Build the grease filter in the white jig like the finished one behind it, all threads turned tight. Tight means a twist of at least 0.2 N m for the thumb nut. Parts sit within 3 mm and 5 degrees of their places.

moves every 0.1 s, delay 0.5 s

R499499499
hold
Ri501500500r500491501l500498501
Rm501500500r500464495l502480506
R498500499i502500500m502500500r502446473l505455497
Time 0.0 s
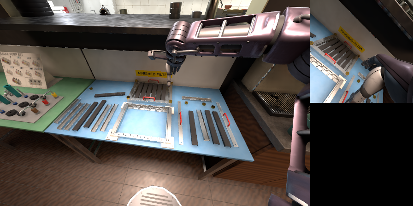C545 R515563355500600500512500599081t513490603i518589604m503590605r489590602l476588586e567512291 E507545

Rr502456456l506448473
Rl504466460
hold
Rl500500487
Rr500500498l501500498
Rr500500498l500500498 E490504
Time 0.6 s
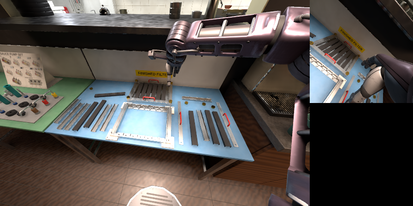C545 R515563355500600500512500599081t513490603i519589604m504590605r489554597l478567591e567512291 E507545

E465514
Rr500500498 E434527
E411536
E408537
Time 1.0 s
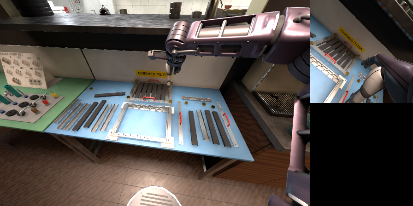C545 R515563355500600500512500599081t513489603i520589604m505590605r491533559l482532552e567512291 E507545

Rr500500499 E427529
hold
hold
hold
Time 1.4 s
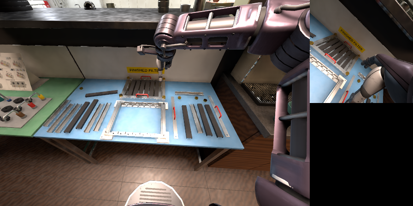C548 R500562357500600500500500600081t513489603i520589604m505590605r491533557l482532551e560511300 E501548

hold
hold
hold
hold
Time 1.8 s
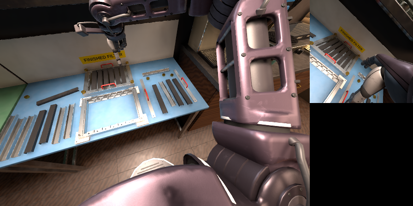C555 R459560352500600500467500594081t513489603i520589604m505590605r491533556l482532550e534509318 E481555

B502500503
B509500515
B519500532
B529500548
B535501558
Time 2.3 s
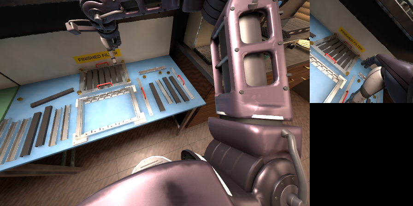C556 R457559351500600500465500594081t513489603i520589604m505590605r491533556l482532550e532509318 E480556

B539501564
B540501566
B537501561
B530501551
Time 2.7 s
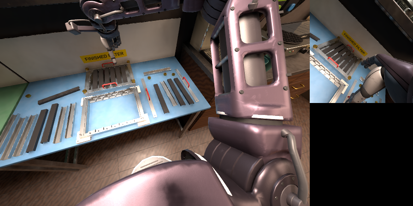C556 R456559351500600500465500594081t513489603i520589604m505590605r491533556l482532550e534509318 E480556

B522501537
B511500519
hold
hold
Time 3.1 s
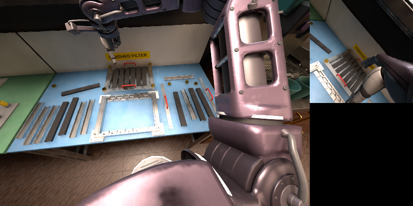C556 R456560351500600500465500594081t513489603i520589604m505590605r491533556l482532550e535509315 E480556

hold
hold
hold
hold
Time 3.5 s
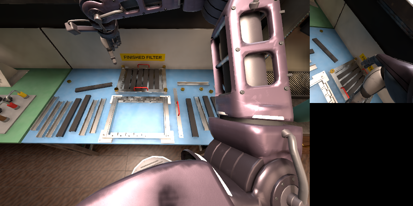C556 R457560350500600500465500594081t513489603i520589604m505590605r491533556l482532550e533509317 E480556

hold
hold
R498500498
R495502497497500503500
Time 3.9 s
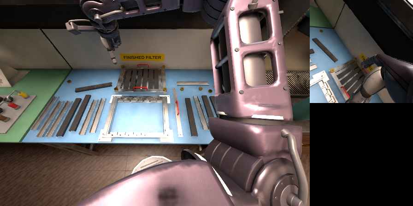C556 R457560351500600500465500594081t513489603i520589604m505590605r491533556l482532550e532509318 E480556

R489505493493499507500
R481508489489498512500
R474509485484498518500
R468507483479499524500e503522512
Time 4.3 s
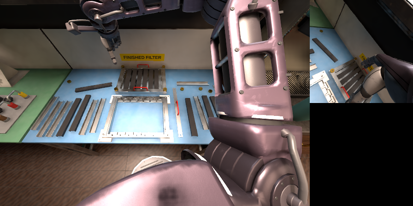C556 R457559351500600500465500594081t513489603i520589604m505590605r491533556l482532550e532509319 E480556

R465503482474501528500e504526512
R462496483470503533500e504533514
R462487488466506538500e507539514
R467477499463511542500e510544513
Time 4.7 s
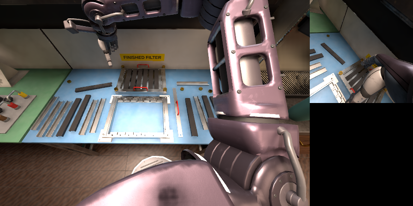C556 R451562348488599488463507593081t513489603i520589604m505590605r491533556l482532550e532512320 E480556

R476469515459516546500e510550512
R490465536455521549500e513553509
R508468559453526551500e516557505
R531479583452533551500
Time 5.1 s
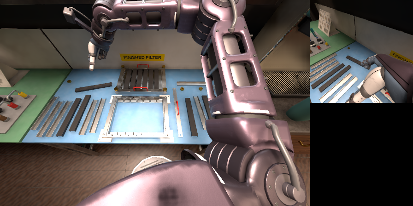C556 R435561340451575455458525587081t513489603i520589604m505590605r491533556l482532550e533523325 E480556

R558498602451540550500
R587526611450546548500
R616557610450552547500e525557485
R642583597446554548500e528553480
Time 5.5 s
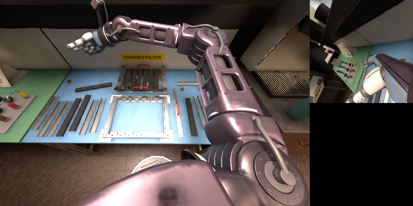C556 R426547349414499449455546576081t513489603i520589604m505590605r491533556l482532550e537541330 E480556

R649586571443548554500e532535481
R640573545446540564500e535514485
R622559521455536569500e534501488
R608553505462536570500e533497488
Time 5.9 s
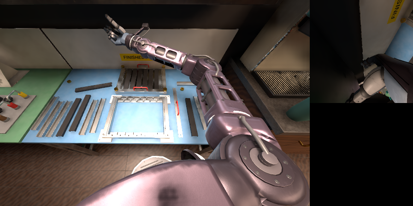C556 R453547393433430525456565563081t513489603i520589604m505590605r491533556l482532550e545564329 E480556

R593549492468537567500e531495488
R580545482472539564500e529494488
R566537475476539559500e527493488
R553529472480538555500e525493488
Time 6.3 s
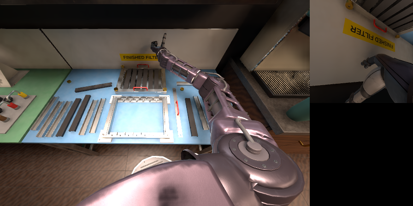C556 R512580422520461590435564542081t513489603i520589604m505590605r491533556l482532550e557579322 E480556

R541521471483536550500e522493489
R531515473485534545500e520492488
R523509475487531538500e517491491
R518504478488527533500
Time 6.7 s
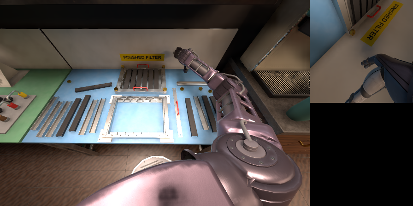C556 R550602418563542565424516563081t513489603i520589604m505590605r491533556l482532550e570577317 E480556

R513500481490523527500
R509499485492518522500
R505498489494514516500
R503498493496509510500
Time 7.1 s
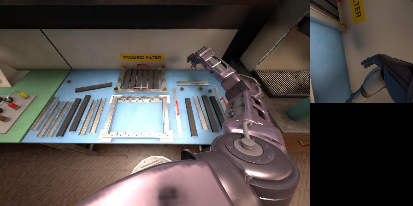C556 R566612405538590523461493592081t513489603i520589604m505590605r491533556l482532550e579574312 E480556

R501498496498504505500
hold
R499499499500500500500
hold
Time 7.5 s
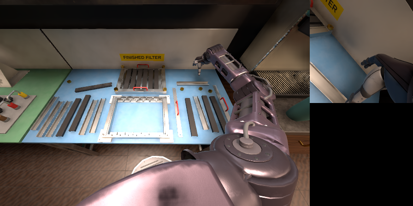C556 R570613398506600503493498600081t513489603i520589604m505590605r491533556l482532550e584572309 E480556

hold
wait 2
R499499498
R499498498
hold
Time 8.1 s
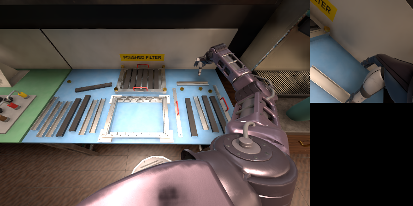C556 R570613397500600500499500600081t513489603i520589604m505590605r491533556l482532550e585572308 E480556

R499499499
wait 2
R499512499t500510501i500487501m500489500
R499525499t500512501i500485501m500488500
R499536499t500513501i500487500m500488500
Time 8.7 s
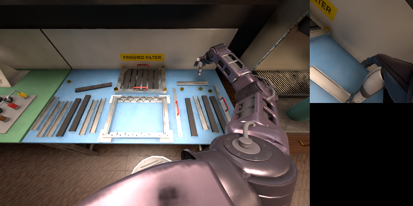C556 R570613396500600500499500600081t513489603i520589604m505590605r491533556l482532550e586572308 E480556

R499538499t500512500i500489500m500488500e494512500
R499535499t500512500i500488500m500488500
R499525499t500512500i500488500m500488500
R499514499t500511500i500488500m500488500
Rt500510500i500490500m500488500
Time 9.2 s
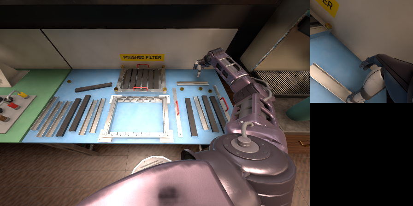C556 R570619396500600500499500600066t513499605i520576605m505580605r491533556l482532550e585574308 E480556

Rt500510500i500495500m500492500
Rt500503500i500496500m500494500
Rt500504500
Rt500505499i500496499m500497499r500501499
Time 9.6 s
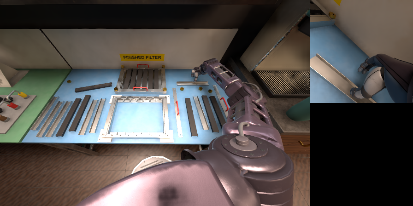C556 R570632396500600499499501600039t513513605i520563605m505566605r491533556l482532550e582578308 E480556

Rt501518494i499491497m500492496r500500498l501501498
Rt500505499i500497499m500497499r500500499l501500500
Rt500497501i500503501m500502501
Rr500500501l500500501
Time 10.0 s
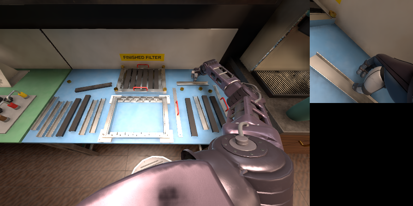C556 R570633396500600500499500600021t513522605i520555606m505555606r491533556l482532550e582579308 E480556

hold
hold
hold
hold
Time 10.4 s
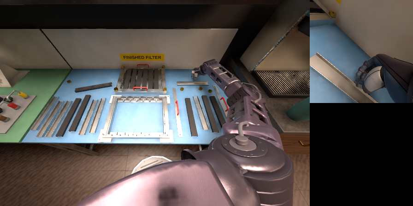C556 R570633396500600500499500600004t513532602i519549604m505550603r491533555l482533550e582579308 E480556

hold
R500507499501501500500
R501514498
R500518498500501499500
R500516499
R499510499
hold
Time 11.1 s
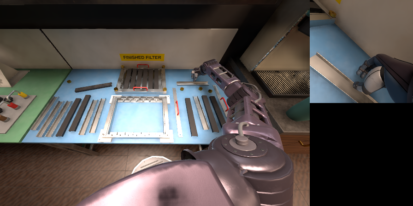C556 R570633397500600500499500600016t513525604i520554605m505554605r491533556l482533550e582579308 E480556

hold
hold
Rt500505500i500495500m500495500
hold
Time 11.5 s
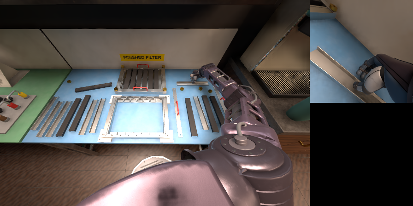C556 R570639396500600500500500600016t513525604i520554605m505554605r491533556l482533550e580582308 E480556

Rt500505500i500494500m500495500
Rt500505500i500494500m500495500
Rt500504500i500494500m500495500
Rt500505500i500494500m500495500
Rt500505500i500497500m500495500
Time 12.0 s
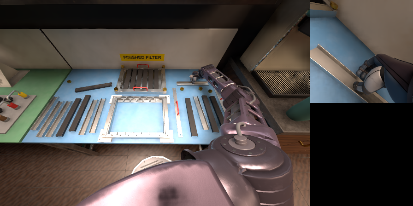C556 R570640396501600500500500600015t513526605i520553606m505553605r491533556l482533550e580582308 E480556

Rt501508497i499495498m500496498
Rt503524488i496487494m499490493r500500498l500500498
Rt505536476i494480489m498483487
Rt506538473i495479488m498482487r500500497l501500498
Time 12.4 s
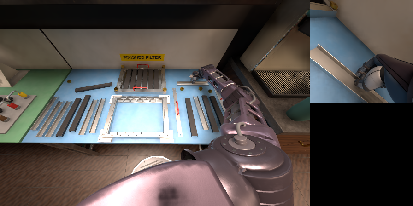C556 R570640396501600500500500600002t513532605i520546606m505546605r491533556l482533550e580582308 E480556

Ri495478488m498481488l501501498
R499492499r500500498
R499482499i494479488r500500498l500500498
R500470499t506537475m498481487r500500498l500500498
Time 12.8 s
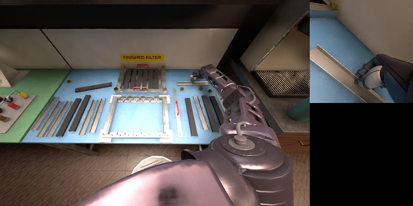C556 R570640396501600500500500600000t513534605i519543606m506544605r491533555l482533550e580582308 E480556

R500459499
R494459493500496500500r500500498l500500498
R483467482500489501500
R472481469500482501500
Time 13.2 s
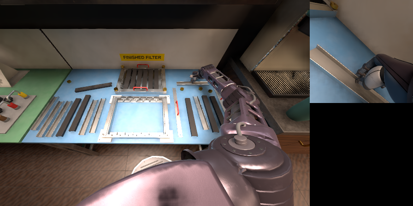C556 R570640396501600500500500600000t513535604i520543606m505544605r492533552l482534547e580582308 E480556

R464492461500476500500r500501498l500501499
R459498457500473500500
R458500456500472501500
R458500455500472501500e513488488
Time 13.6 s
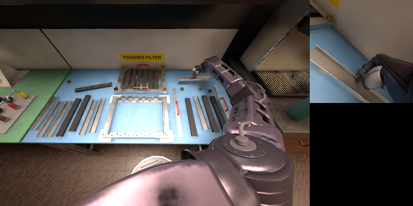C556 R570626396501600500499500600000t513535604i520543605m505544605r492533550l482534545e584576307 E480556

R457500455500472501500e510489491
R457500455499472501500
R457501455499472501500
R458500456500472501500
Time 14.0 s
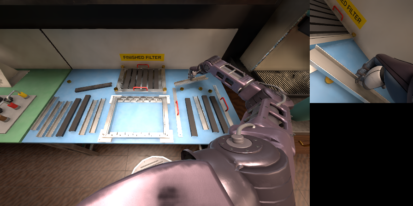C556 R557621382501600501469499595000t513535604i520543605m505544605r492534548l482534544e593572299 E480556

R458500456500472501500
R457501456500471501500
R457501456499472501500
R457500456499472501500
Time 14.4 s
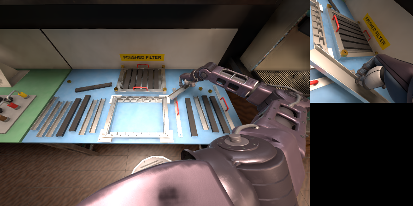C556 R540621364499600502436498576000t513535604i520543605m505544605r492534548l482534544e597568295 E480556

R457500456500472501500
R461504460500475501500
R470511468500480500500
R481519480500487500500
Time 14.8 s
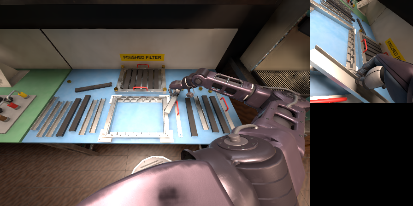C556 R524621347498600502411498546000t513535604i520543605m505544605r492534548l482534544e597570296 E480556

R491525491
R497522497
R499512499500500500500
hold
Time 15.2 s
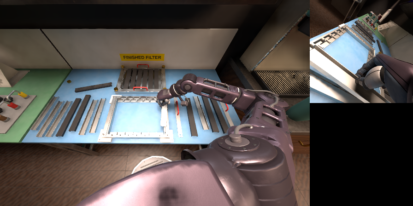C556 R507622330497600501401497510000t513535604i520543605m505544605r492534548l482534544e591577300 E480556

hold
hold
R500500500500501501500
R500501500500502501500
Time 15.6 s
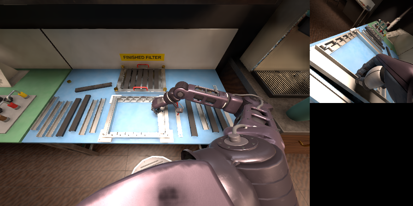C556 R502631324497600500400497499000t513535604i520543605m505544605r492534548l482534544e587583300 E480556

R501501501500503502500
R501501501500504502500
R501502500500504502500
hold
R499500500500501501500
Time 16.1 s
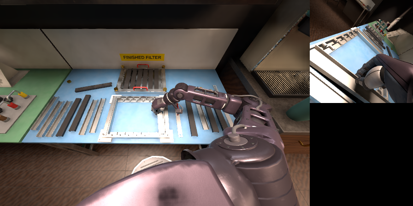C556 R502632324496600500400496499000t513535604i520543605m505544605r492534548l482534544e587584300 E480556

R499500500
hold
hold
hold
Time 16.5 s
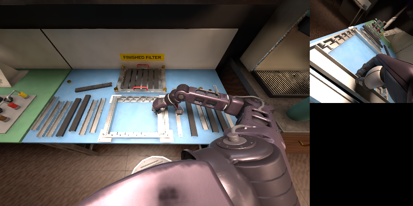C556 R503633325494600501400493504000t513535604i520543605m505544605r492534548l482534544e589584298 E480556

R500504498
R500508498
R499510499
R499509500
